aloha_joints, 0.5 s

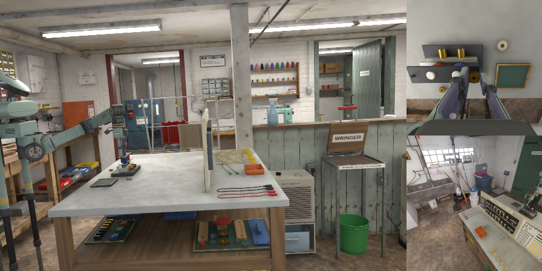R joints -41 107 76 88 73 104 134, 750 -49 999, 0 0 -100, -10 -100 0, 23. Torso joints 617. Base. Camera 1144 -1887 1316, 5 99 -13, 100 -6 -6
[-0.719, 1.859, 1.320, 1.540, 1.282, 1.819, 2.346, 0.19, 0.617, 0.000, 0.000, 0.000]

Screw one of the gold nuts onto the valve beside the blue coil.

[-0.715, 1.852, 1.312, 1.538, 1.288, 1.830, 2.832, 0.16, 0.616, 0.000, 0.000, 0.000]
